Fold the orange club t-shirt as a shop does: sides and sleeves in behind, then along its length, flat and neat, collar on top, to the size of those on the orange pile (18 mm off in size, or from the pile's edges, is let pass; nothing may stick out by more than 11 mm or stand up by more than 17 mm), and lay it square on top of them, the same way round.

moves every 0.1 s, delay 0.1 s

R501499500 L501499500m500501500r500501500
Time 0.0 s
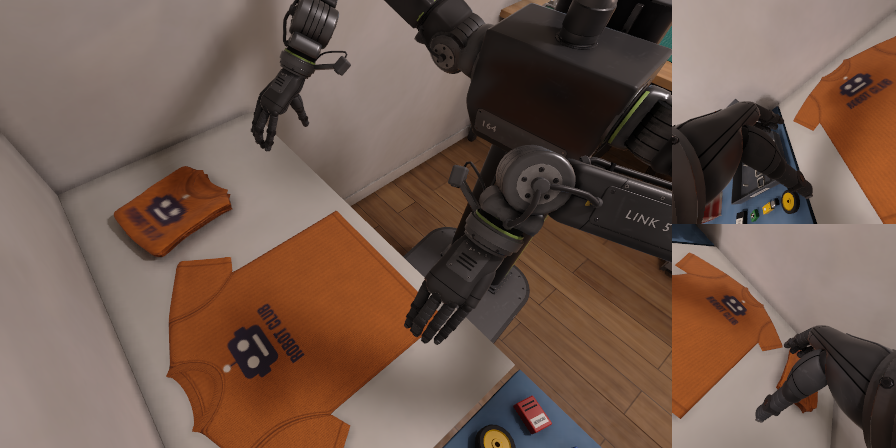C553 R475618400500600500428500431081t513490603i518589604m503589605r489590602l476588586e510563489 L533617310500600500572500569080t513510603i518411604m503410605r489410602l476412586e622582302

L502501503500501500500t500494501i500506501m500506500r500506500l500504502
L504504507500502500500t500489501i500511501m500512500r500512500l500509504e502498500
L507509513500504500500t500488501i500512501m500512500r500512500e506495500
L510514519500505500500t500489500i500510500m500511500r500511500l500505503e507491501
R502499501 L513519524500507500500t500491500i500504500m500502500r500505500l501505502e509490501
L515523529500509500500t500499500i500501500m500502500l501505502e510487502
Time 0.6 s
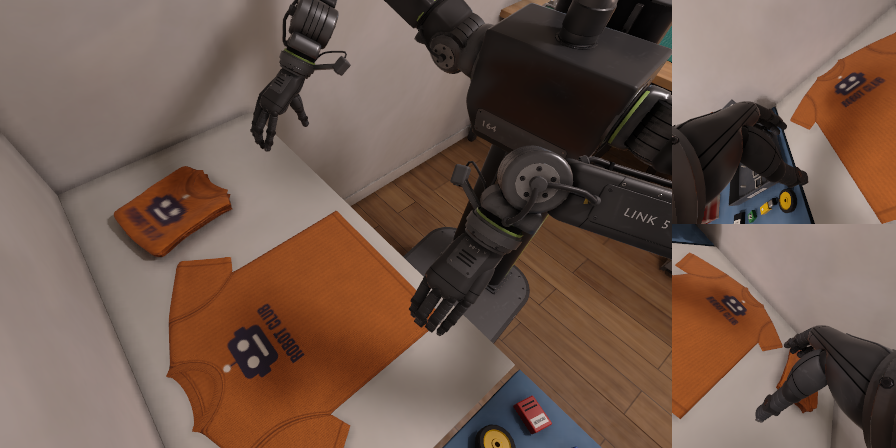C553 R475618400500600500428500431081t513490603i518589604m503589605r489590602l476588586e510563489 L534620313500600500575500566061t513498605i518424606m503424605r490424602l476421590e623581302

L516525533500510500500t500496500i500501500m500502500r500502500e508485503
L517527535501511500500t500486499i500507500m500505500e506486504
L518528535501511500500t500499500i500502500m500502500e504493502
L518528536501511500500t500496500i500503500m500503500
L518527535501510500500t500507500i500498500m500499500
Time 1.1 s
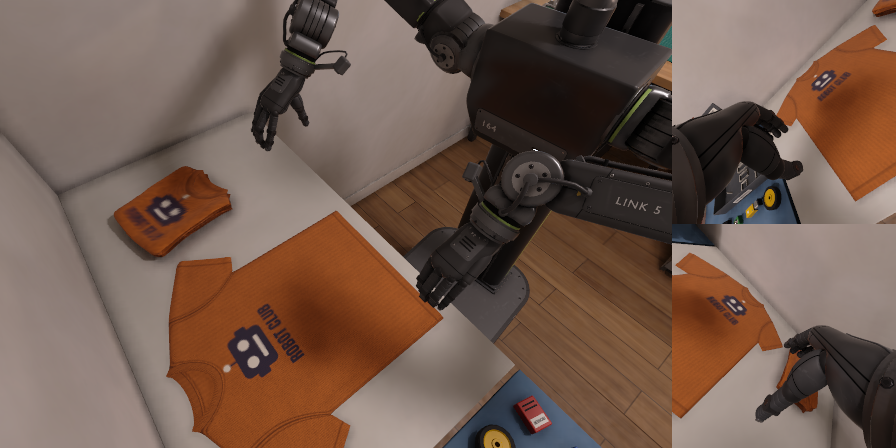C553 R475618400500600500428500431081t513490603i518589604m503589605r489590602l476588586e510563489 L540630326500600499583500556044t513486604i518430606m503428605r490428602l477426592e627576303

L518528536501510499500
L517528535500511500500m500499500
L517528536500511500500
L517527536500511500500
L517527536501511500500e488512499
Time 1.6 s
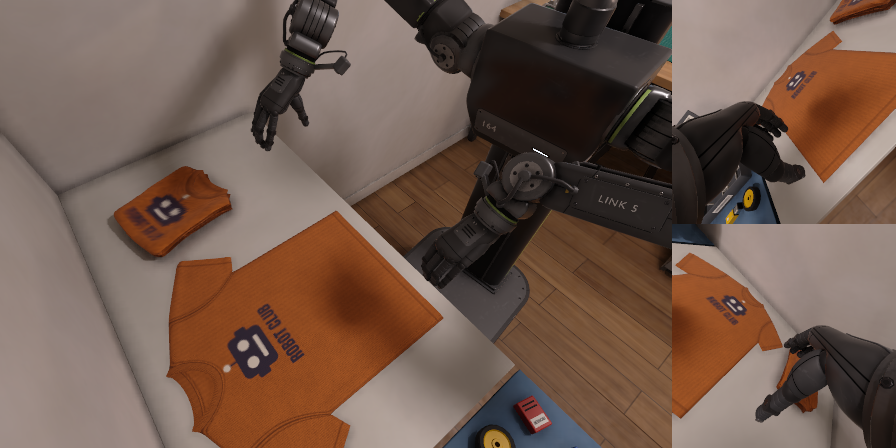C553 R475618400500600500428500431081t513490603i518589604m503589605r489590602l476588586e510563489 L547641340500600499590501543052t513493604i518428606m503428605r490428602l477426592e625580302

L517527535501511500500
L517527535501511500500
L517526534500510500500
L516524531500509500500
L513520526500508500500
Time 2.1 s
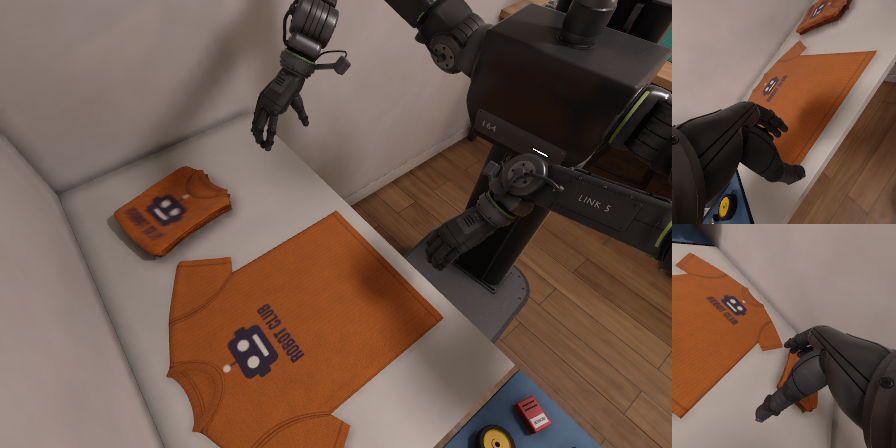C553 R475618400500600500428500431081t513490603i518589604m503589605r489590602l476588586e510563489 L553652354500600500596500529052t513493604i518428606m503428605r490428602l477426592e619585302

L509516520501506500500
L506511514501504499500
hold
L502502503500501500500
hold
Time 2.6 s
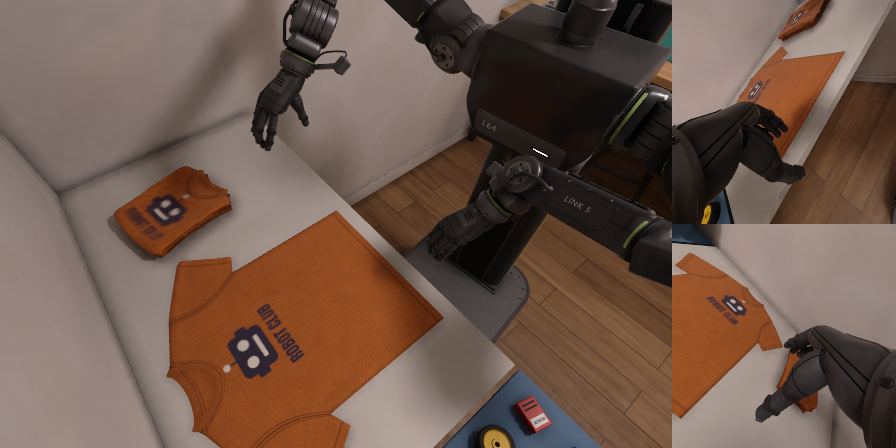C553 R475618400500600500428500431081t513490603i518589604m503589605r489590602l476588586e510563489 L556659361500600500598500521052t513493604i518428606m503428605r490428602l477426592e614591303

hold
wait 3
R500499501
R494498506499501500500
R484498515497504500500
R472498526495506500500e502521521
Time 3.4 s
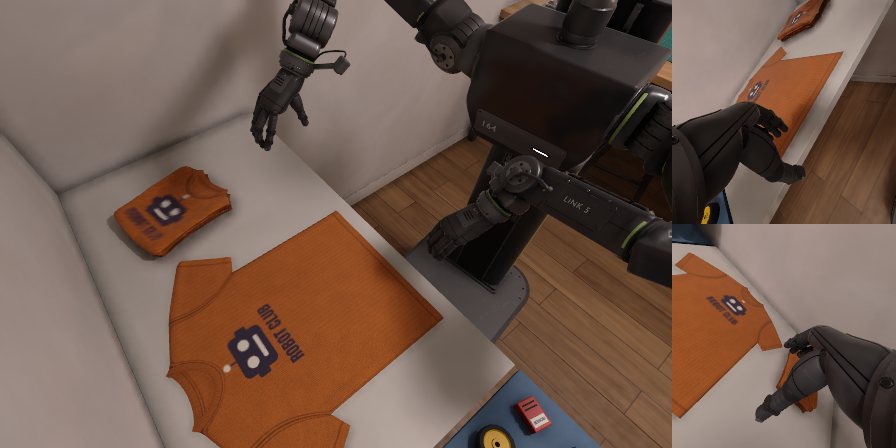C553 R475618400500600500428500431081t513490603i518589604m503589605r489590602l476588586e510564489 L556659361500600500598500521052t513493604i518428606m503428605r490428602l477426592e614591303

R461502537493508499500e503530527
R454509544492508498500e502542530
R452521547491507496500e500556529
R454537541491504494500e495568521
R460553528491500492500e490576510
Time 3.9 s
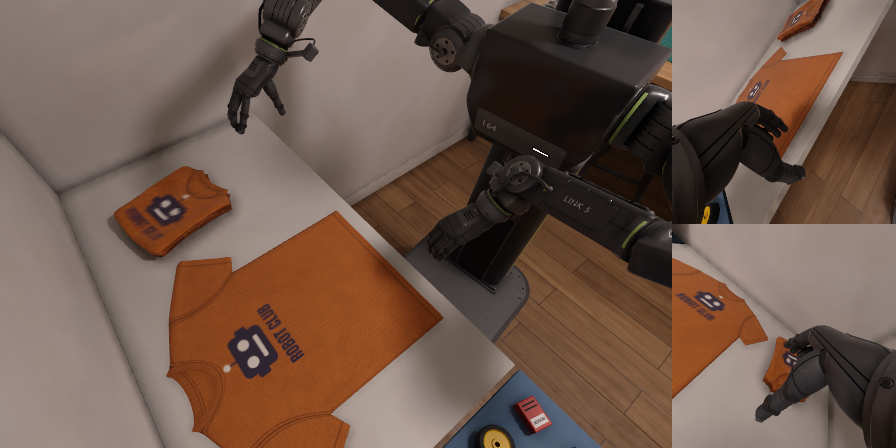C553 R460620414502599490421495439081t513490603i518589604m503589605r489590602l476588586e511578500 L556659362500600500598500521052t513493604i518428606m503428605r490428602l477426592e614591303

R470566505492494491500e484583494
R482574478493487492500e478583475
R495575448495479494500e473579455
R507567421497472497500e469566436
R518553402500467501500e468549422
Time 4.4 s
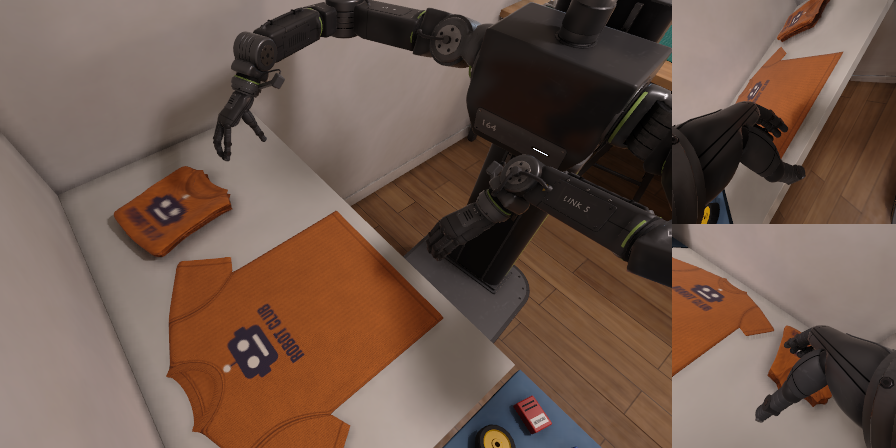C553 R448645415516596479427497432081t513490603i518589604m503589605r489590602l476588586e505609498 L556659362500600500598500521052t513493604i518428606m503428605r490428602l477426592e614591303

R526537393502464506500e470530414
R531521393504463511500e474513411
R532508401505465515500e480498416
R530498415506468517500e486488425
R525492431506473517500e491483436
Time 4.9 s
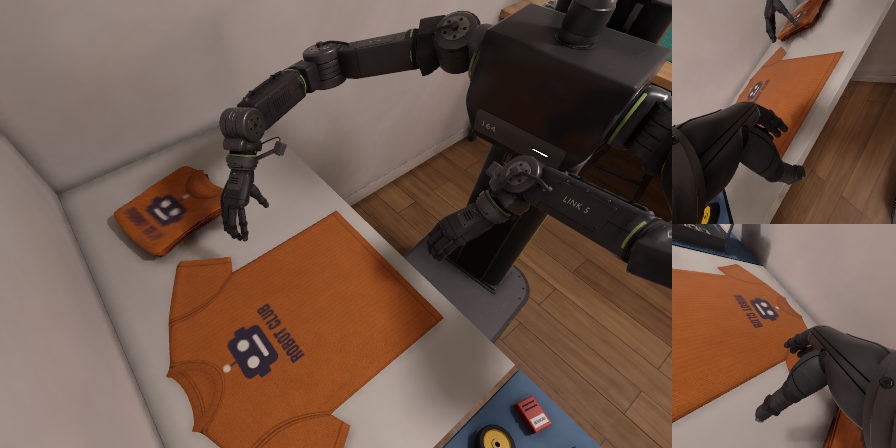C553 R456661376518598490466497406081t513490603i518589604m503589605r489590602l476588586e493622466 L556659361500600500598500521052t513493604i518428606m503428605r490428602l477426592e614591303

R520489448505479515500e495484449
R514490465503485511500e498487465
R508493480502491507500
hold
hold
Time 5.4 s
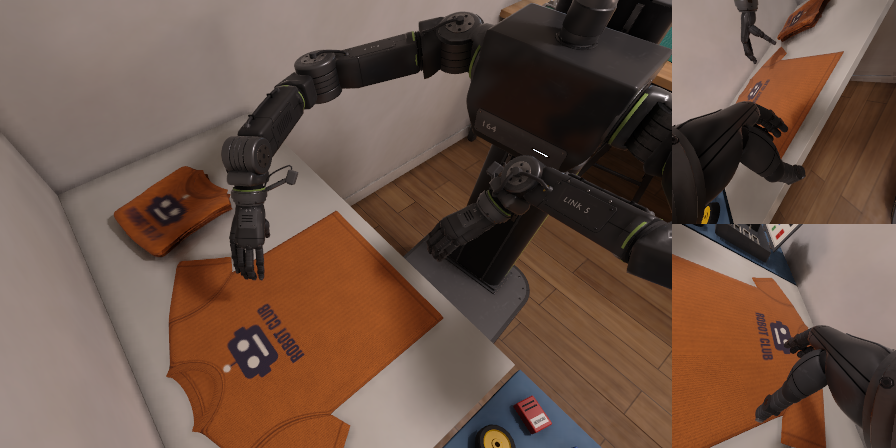C553 R462658355501600500495500400081t513490603i518589604m503590605r489590602l476588586e491616447 L556659361500600500598500521052t513493604i518428606m503428605r490428602l477426592e614591303

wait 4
R502498501
hold
hold
R502499500
hold
hold
hold
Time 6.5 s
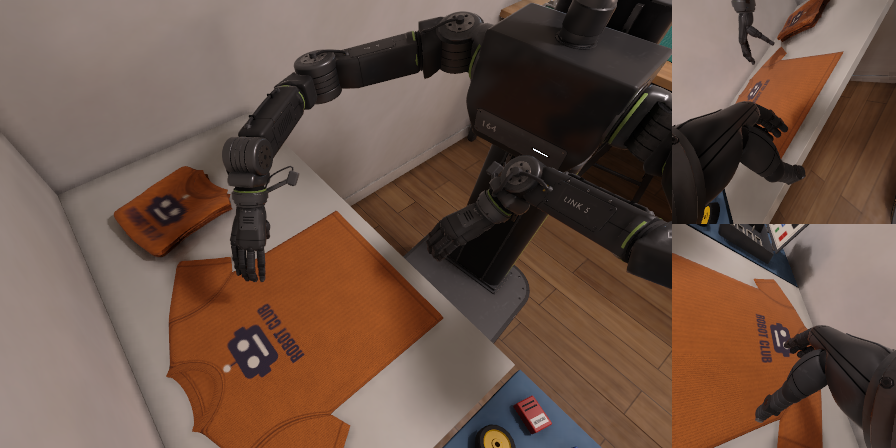C553 R463658355500600500496500400081t513490603i518589604m503590605r489590602l476588586e491616446 L556659361500600500598500521052t513493604i518428606m503428605r490428602l477426592e614591303

B501497503
B504491510
B508482520
B511472530
B515463540
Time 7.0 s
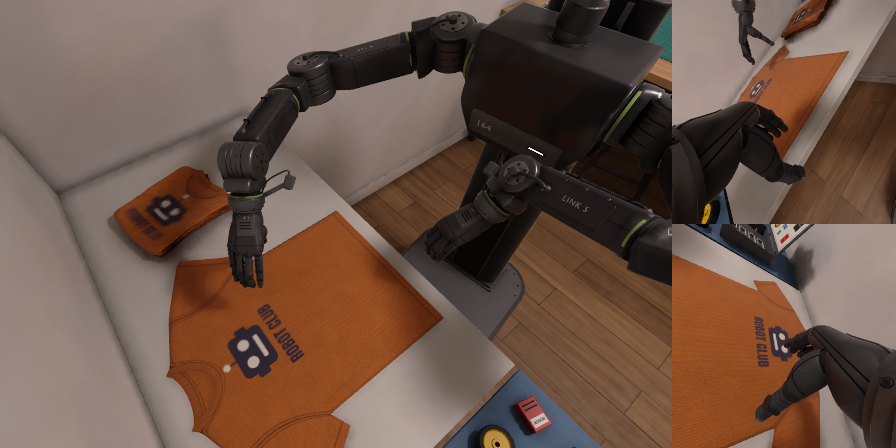C553 R461657350500600500500500400081t513490603i518589604m503590605r489590602l476588586e486616444 L554659361500600500597500525052t513493604i518428606m503428605r490428602l477426592e614591305

B519456548
B522450554
B524445560
B527441565
B528439568
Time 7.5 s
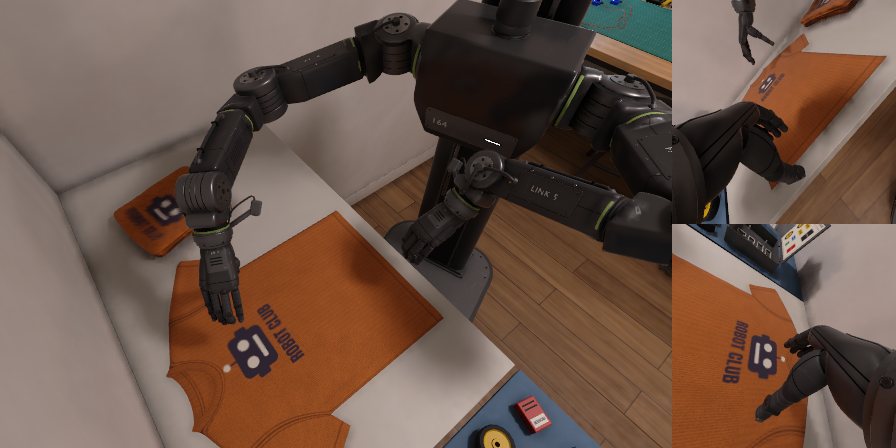C553 R452658331500600500520500402081t513490603i518589604m503590605r489590602l476588586e460616429 L541659360500600500590500544052t513493604i518428606m503428605r490428602l477426592e611591316

B528438569
B528438568
B527440566
B525443562
B523448557
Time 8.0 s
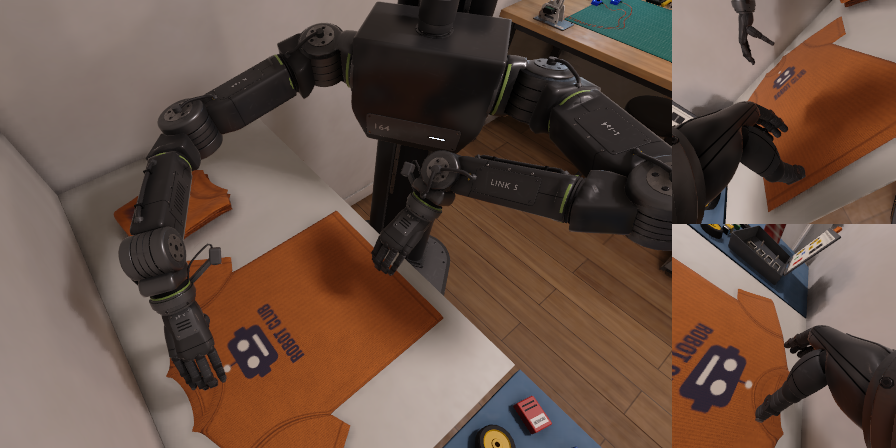C553 R446658305500600500544500410081t513490603i518589604m503590605r489590602l476588586e430616401 L525659355500600500576500565052t513493604i518428606m503428605r490428602l477426592e605591330

B521454551
B517460543
B513468535
B509477525
B506486515
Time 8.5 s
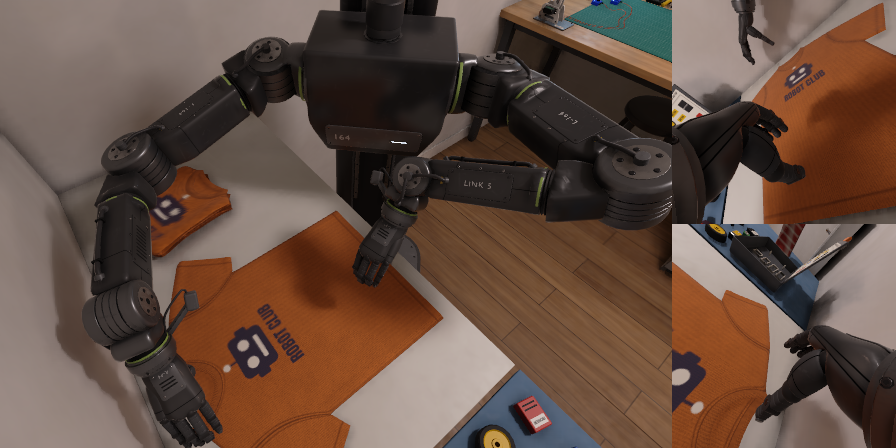C553 R446658287500600500558500419081t513490603i518589604m503590605r489590602l476588586e413616377 L516659350500600500564500577052t513493604i518428606m503428605r490428602l477426592e598591339

hold
hold
hold
hold
hold
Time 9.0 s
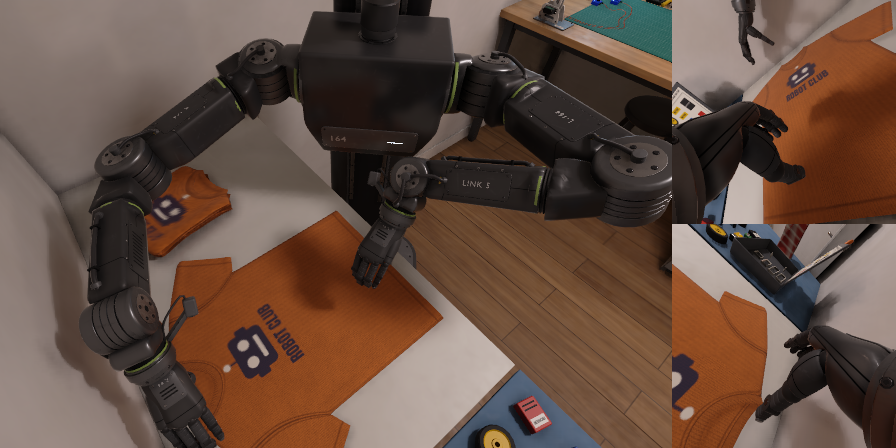C553 R447658285500600500560500420081t513490603i518589604m503590605r489590602l476588586e411616374 L515659349500600500563500578052t513493604i518428606m503428605r490428602l477426592e597591340

hold
hold
hold
R501500501t500503501i500496501m500496500r500496500l500497502 L502500501500502500500
R501501500t500509501i500491501m500491500r500491500l500493504 L504501500500505500500
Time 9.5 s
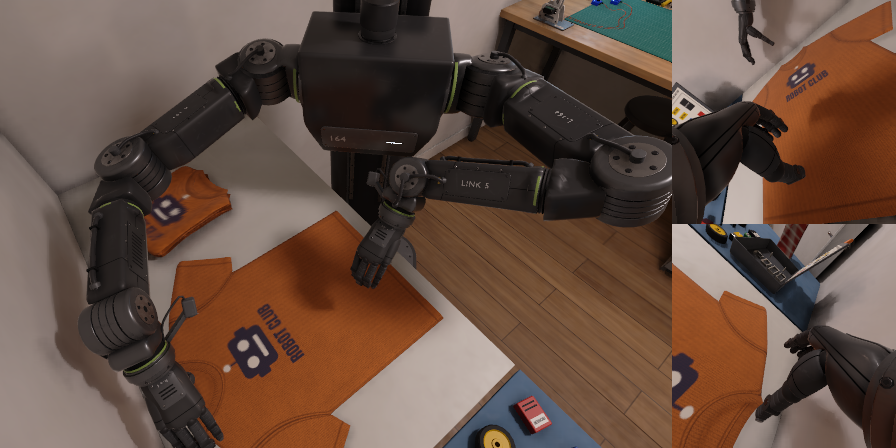C553 R446658285500600500560500420081t513490603i518589604m503589605r489590602l476588586e411616374 L515659349500600500563500578052t513493604i518428606m503428605r490428602l477426592e597591340

R502502500t500512501i500488501m500488500r500488500l500491504 L506502499500510500500
R503503499t500512500i500488500m500488500r500488500l501490504 L509502499500514500500
R504504499t500502500i500499500m500499500r500494500l501496502 L512503500500518500500
R504504499t500514500i500493500m500496500r500495500l500496501 L514503501500520501500
R504505499t500504500i500497500m500496500 L515503501500522501500
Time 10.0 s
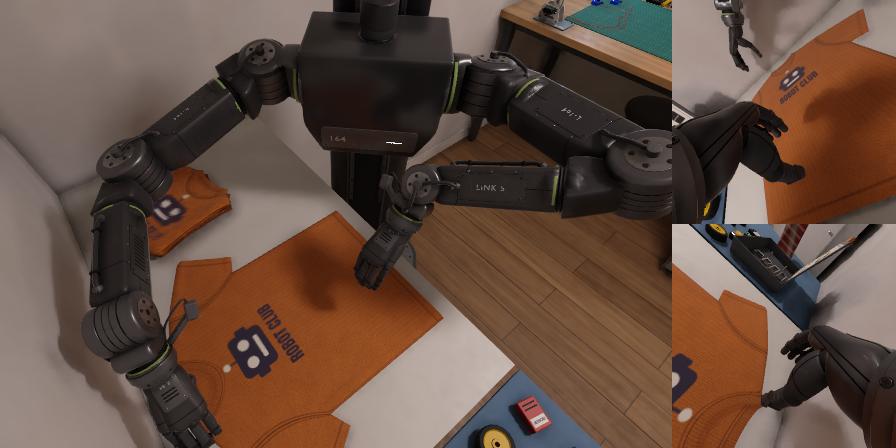C553 R447659284500600500560500420062t513502605i518576606m503577605r490575602l477577591e411617373 L518660349500600500575500566052t513493604i518428606m503428605r490428602l477426592e603590342

R504505499t500512500i500494500m500496500 L515503500500522500500e525489516
R504506499t500497500i500500499 L515504500500522500500
R504506498i500501500m500499500 L514504499500522500500e518490514
R503505498 L514504499500523500500e516493513
R504505499 L513504500500523500500e513495511
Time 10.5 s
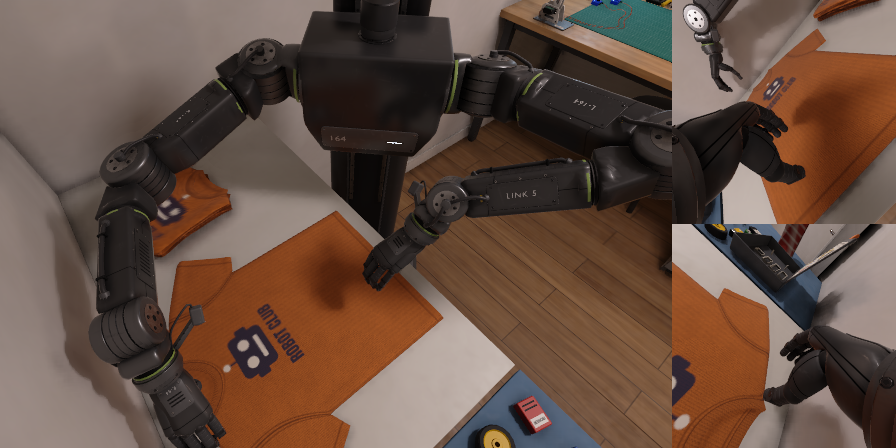C553 R448662283500600500560500420052t513508605i518572605m503573605r490573602l477574591e413618372 L524662348500600500592500540052t513493604i518428606m503428605r490428602l477426592e613587348

R503505499 L513504500500523500500e509493509
R503505499 L512504500500523500500e507493507
R503505499 L511503499500523500500e504493505
R503505499 L511504499500522500500e504497504
R503505499 L510504499500522501500e505505503
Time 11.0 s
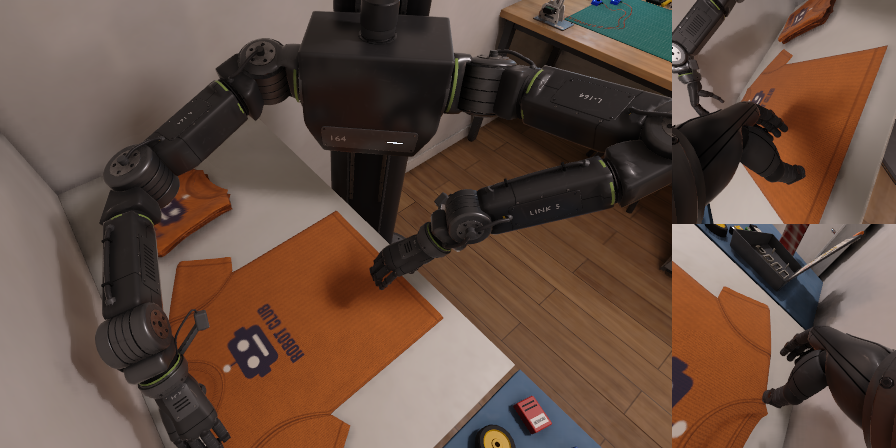C553 R450664282500600500560500420053t513507605i518572606m503572605r490573602l477574591e414619371 L529663348501600500600499509052t513493604i518428606m503428605r490428602l477426592e617585352

R503505499 L509504499500523501500e506514502
R503505500 L509504500500523501500e507521502
R502505500500499500500 L509505501500523500500e506522501
R502505500 L508504501500523500500e502521499
R502505500 L507504502500523500500e499516497
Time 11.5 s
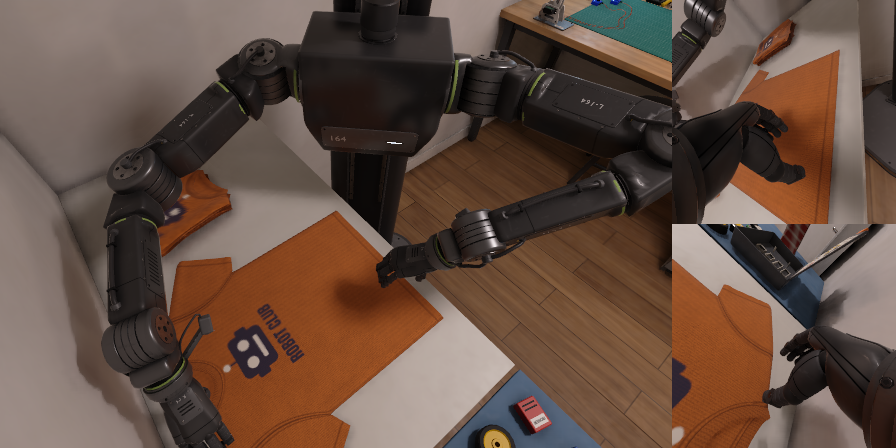C553 R451667282500600500560500420053t513507605i518572606m503572605r490573602l477574591e415620370 L533666347500600500597500475052t513493604i518428606m503428605r490428602l477426592e620591354

R502504500 L506504502500524501500e496512495
R501505500 L506505501500523501500e494512494
R501508500 L507508501500523500500
R501512500 L509512501500523500500
R502515500 L511516501500523500500
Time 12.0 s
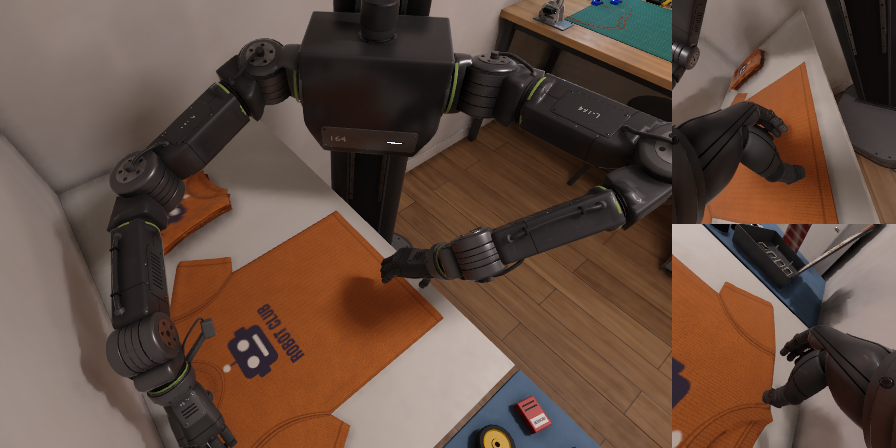C553 R451669281500600501560500420053t513507605i518572606m503572605r490573602l477574591e416621370 L535668347500600500585500448052t513493604i518428606m503428605r490428602l477426592e619595352

R502517500 L512519501500523500500
R502517501 L510520501500521500500
R501516501 L508519501500519500500
R500513501 L504516501500515500500
R500509501 L503512501500511500500e489503492
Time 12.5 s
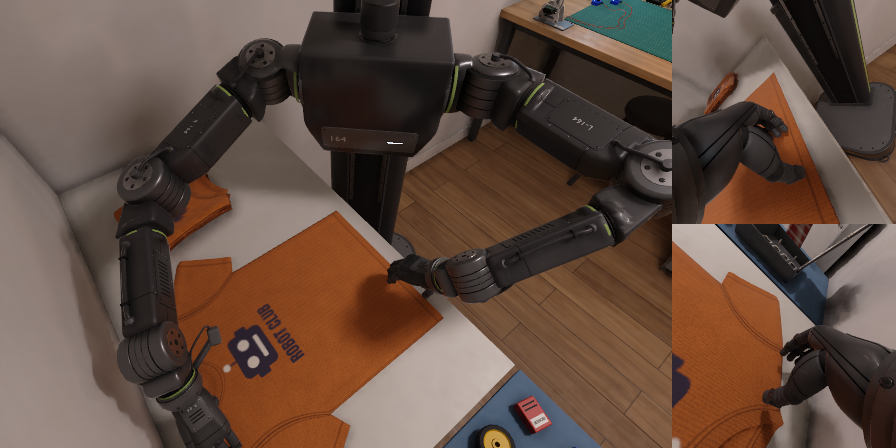C553 R452676281500600501560500420053t513507605i518572606m503572605r490573602l477574591e418624370 L539675347499600501566501425052t513493604i518428606m503428605r490428602l477426592e616601350

R501505501 L501507501e491502494
hold
hold
L500500501499501500500
hold
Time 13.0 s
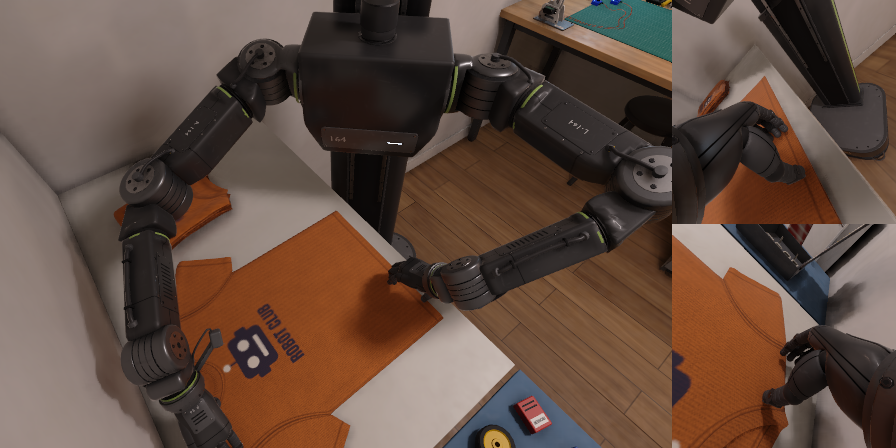C553 R452678281500600501560500420053t513507605i518572606m503572605r490573602l477574591e419625370 L539678347500600501561501421052t513493604i518428606m503428605r490428602l477426592e614602348

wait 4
L501499501
hold
hold
hold
R500500501
L500500501
R500501501 L500501501
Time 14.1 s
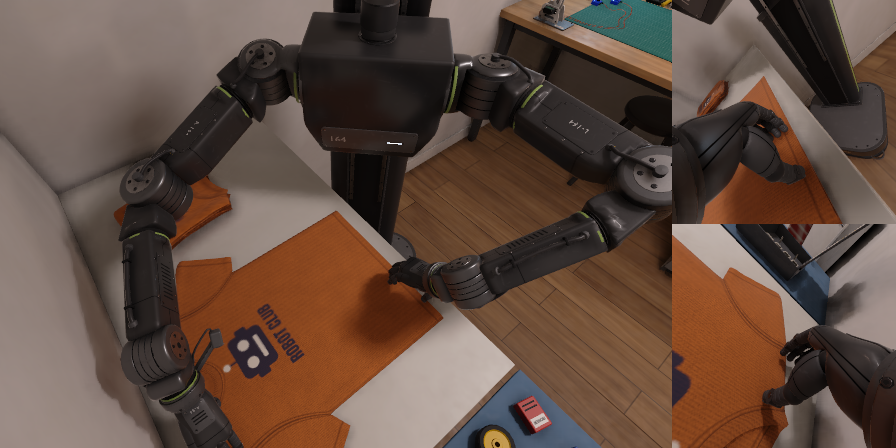C553 R452678281500600500560500420053t513507605i518572606m503572605r490573602l477574591e419625370 L540678347499600500560500420052t513493604i518428606m503428605r490428602l477426592e614602348

R500502501
hold
L500501501
R500500501
R500501501
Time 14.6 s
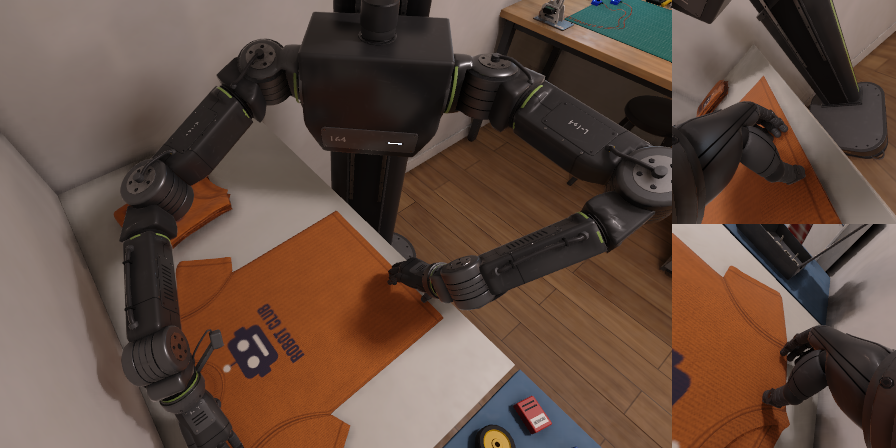C553 R452679281500600501560500420053t513507605i518572606m503572605r490573602l477574591e419626370 L540678347499600500560500420052t513493604i518428606m503428605r490428602l477426592e614602348

hold
R501501501 L500501501
hold
R501501501
R500501502
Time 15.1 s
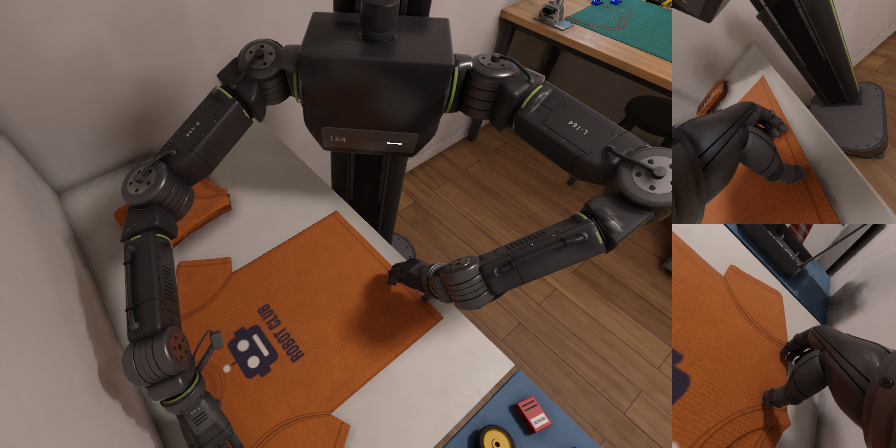C553 R452679281500600500560500420053t513507605i518572606m503572605r490573602l477574591e419626369 L539679347499600500560500420052t513493604i518428606m503428605r490428602l477426592e614602348

R500502502 L500501501
hold
R500501501
hold
hold
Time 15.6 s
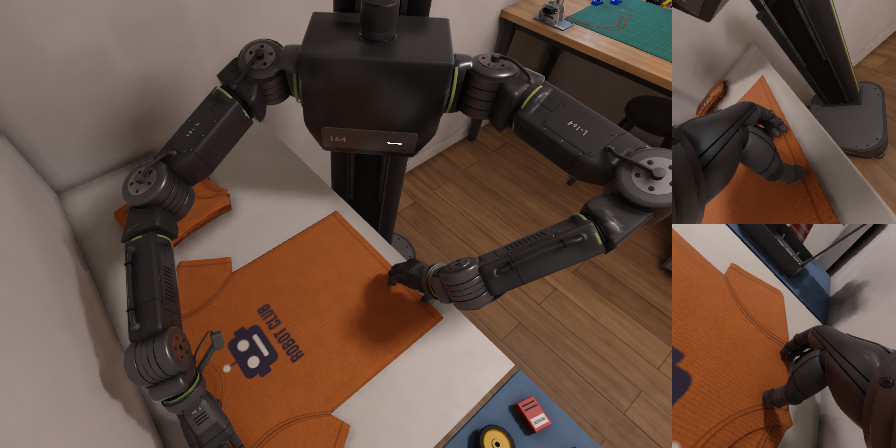C553 R452680281500600500560500420053t513507605i518572606m503572605r490573602l477574591e419626370 L539679347499600500560500420052t513493604i518428606m503428605r490428602l477426592e614603348

Rr500498500l500498500
Rt500504500i500498500m500498500r500495500l500495500
Rt500509500i500495500m500497500
Rt501511499i500494500m500496500r500496500l500497500
Rt500507499m500496500r500496500l500496500
Rt500504499i500496499m500495499r500494500l500494500
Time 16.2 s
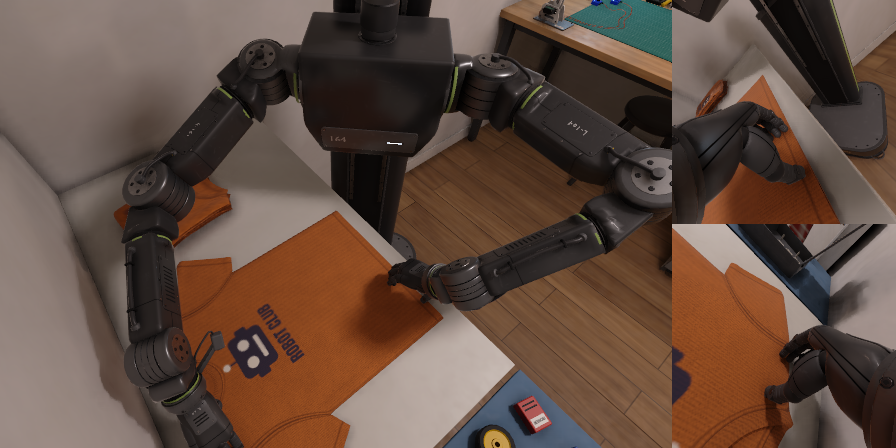C553 R452680281500600500560500420042t513514605i518568606m503570605r490568602l477569591e419626370 L539679347499600500560500420052t513493604i518428606m503428605r490428602l477426592e614603348

Rt500501500i500497500m500495500r500493500l500493500
R500500501t500499500i500497500r500494500 L501500501
R500501501m500497500r500496500l500496500 L501501501
R501502501r500497500
R501503501i500499500l500498500 L500501501
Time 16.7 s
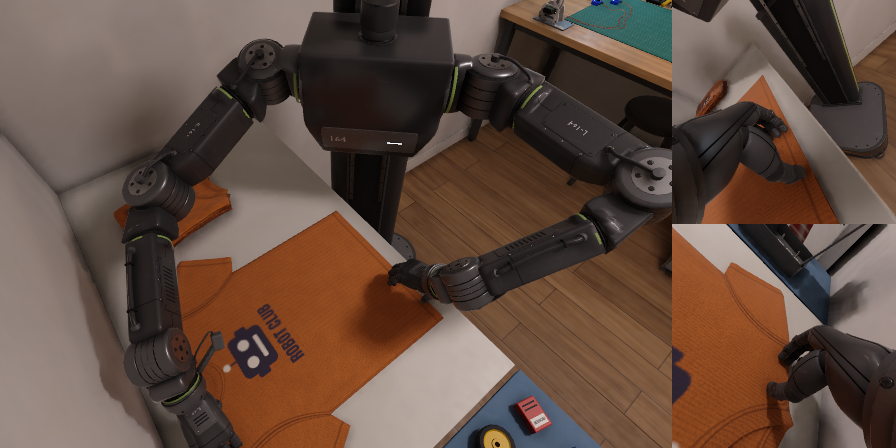C553 R452681281500600500560500420034t513517604i518563605m504563605r490559602l476561591e419626370 L540679347499600500560500420052t513493604i518428606m503428605r490428602l477426592e614603348

R500503501m500499500 L500501501
R500503502r500499500
L500501501
Rl500499500
L500501501
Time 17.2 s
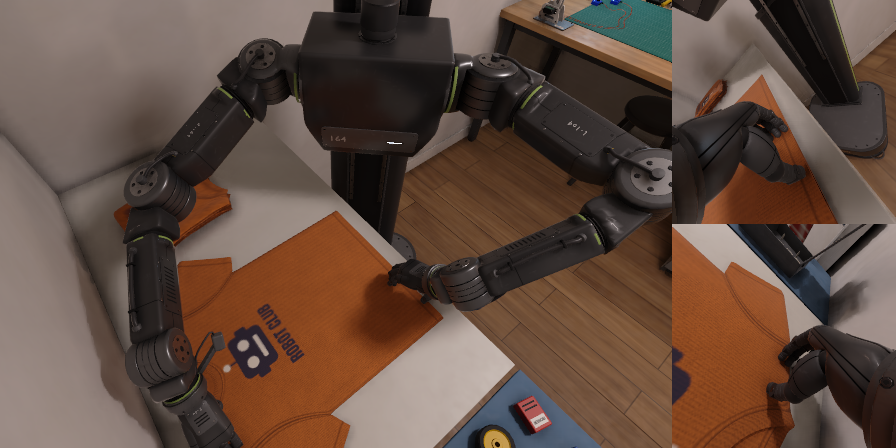C553 R452681281500600500560500420034t513516604i517562605m504562605r490557602l476559591e420627369 L540680347499600500560500420052t513493604i518428606m503428605r490428602l477426592e614603348

L500501501
hold
L500501501
hold
L500501500
L500501500
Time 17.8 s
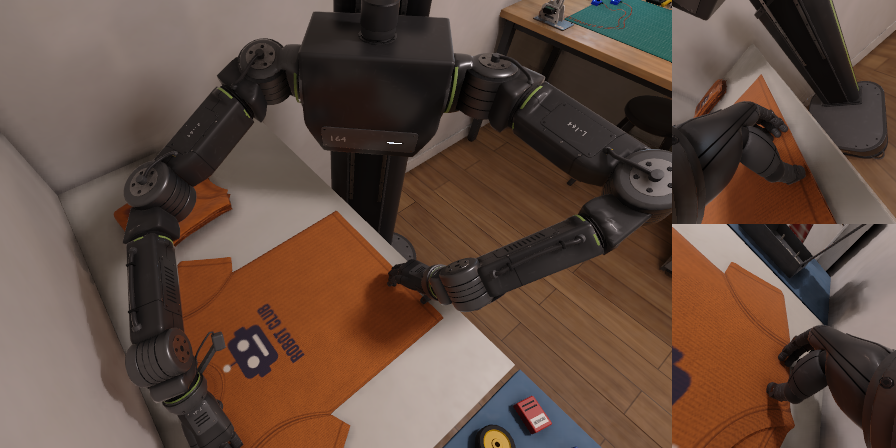C553 R452681281500600500560500420034t513516604i517562605m504562605r490557602l476558591e419627370 L540681347499600500560500420052t513493604i518428606m503428605r490428602l477426592e614603348

hold
R500503501 L500501501
hold
L500502501
Lt500501500
Li500499499
hold
L500501500500500499500
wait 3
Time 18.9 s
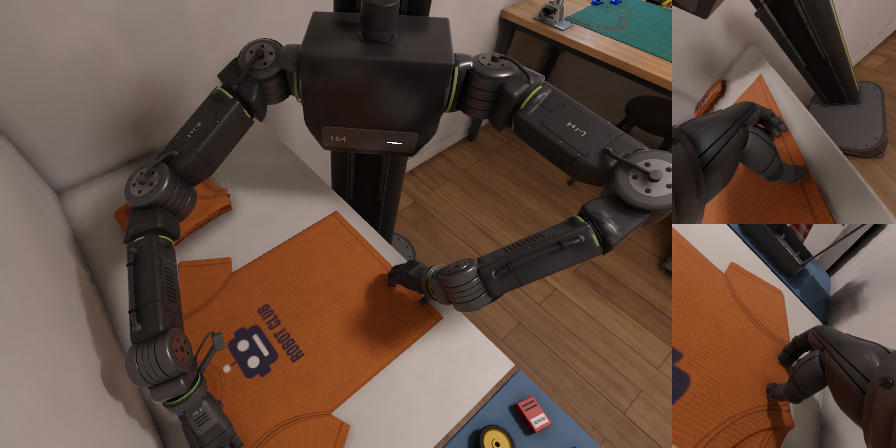C553 R452681281500600500560500420033t513516604i517562605m504562605r490557602l476558591e420627369 L540681347500600500560500420053t513493604i518428605m503428605r490428602l477426592e613604348

L500502501t499499500i500502501m500501500r500501500l500501500
R499503502499500500500t500505500i500497500m500498500 Lt500495500i500506501m500505500r500505500l500505500
R499503502499500499500t501510499i500495500m500497500 L500501500501500501500
R499503502498500499500t501511498i500495499r500499500 Lt500495500m500505500r500505500l499504500
R500503502498500498500t501510498i500494499m500497499r500498500l501498500 L501502500501500501500t500495500i500505500m500505500r500505500l499504500
Rt500507499i500495499m500496499r500497500l501497500 Li500505500m500505500r500505500l500504500
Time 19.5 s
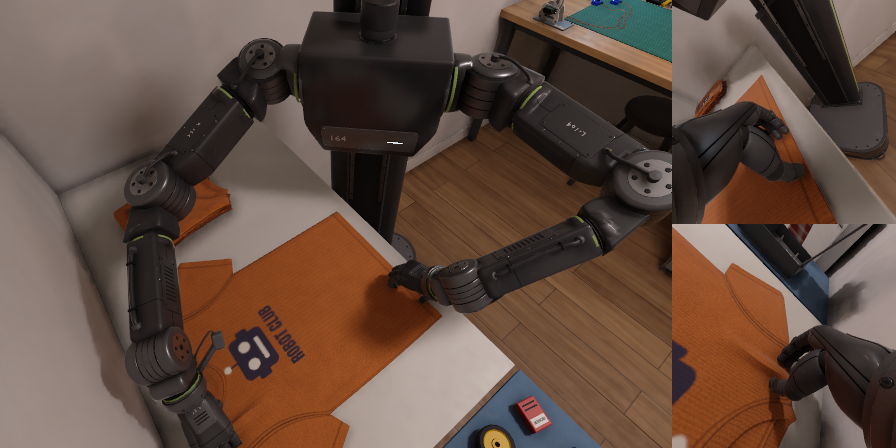C553 R452681281501600498560498420020t513525603i517558605m504558605r490556602l476558591e419627370 L539681347499600501560501420044t513490604i518433606m503433605r490434602l477432592e613604348

Rm500497500 Lt500495500i500505500m500505500r500505500l500504500
R500502501t500503500i500497500m500498500r500498500l500498500 Li500506500m500505500r500505500l500505500
Ri500497500m500498500r500498500l500498500 Lt500495500i500506500m500505500r500505500l500505500
R500503501t500503500i500497500m500498500r500497500l500497500 Lt500495500i500506500m500505500r500505500l500505500
Ri500497499m500497500 Lt500495500i500506500m500505500r500505500l500505500
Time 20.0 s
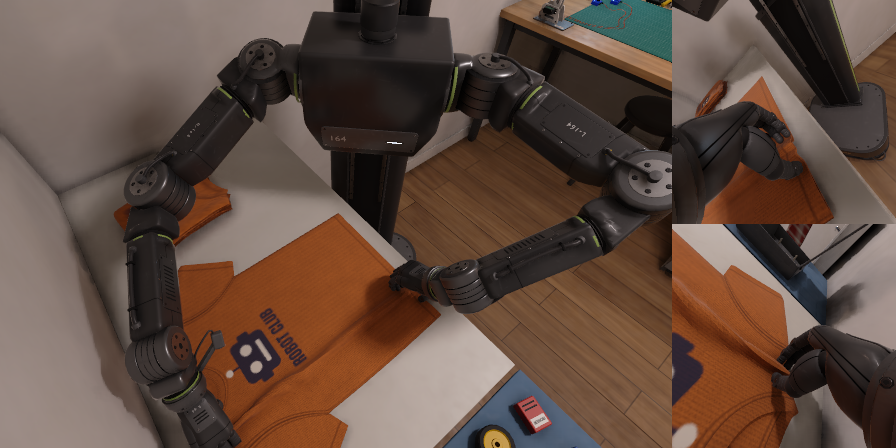C553 R452681281502600497560496420012t513530602i517554604m504555604r490553602l477554591e419628371 L540681347499600501560502420034t512487604i517439606m503440605r490441602l477439592e614604348

Rt500503499i500497499r500498500l500498500 L500501500t500495500i500507500m500505500r500505500l500505500
Ri500497500m500498500r500498500l500498500 L500502500t500495500i500507500m500505500r500505500l500505500
Rt500502500 Lt500495500i500507499m500505500r500505500l500505500
Ri500498500m500499500 Lt500494500i500508499m500505500r500505500l500506500
Rt500502500i500497500m500499500r500498500l500499500 Lt500494500m500505500r500505500l500506500
